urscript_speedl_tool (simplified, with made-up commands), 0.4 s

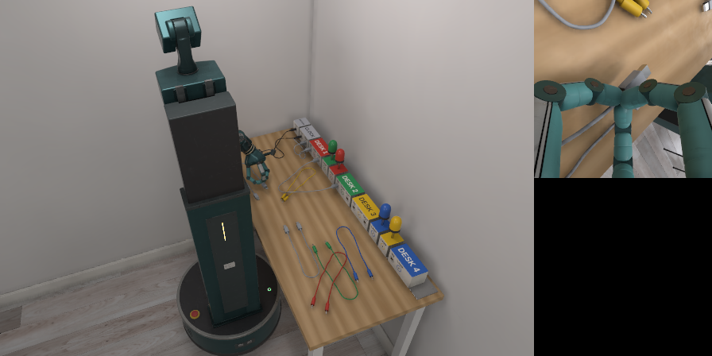R -68 1244 1352, 28 77 -57, -61 -31 -73, 0, tips 0 -10 137, 5 3 134, -9 5 137. Base. Camera 1287, -3 67 74, 100 4 0

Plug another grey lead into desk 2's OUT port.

speedl(in_tool([-0.002, 0.006, -0.021, 0.00, 0.00, 0.02]), a=5)
rq_move(242)
set_thumb([0.000, 0.000, 0.000])
set_index([0.000, 0.000, 0.000])
set_middle([0.003, -0.003, -0.003])
set_base([0.000, 0.000, 0.000])
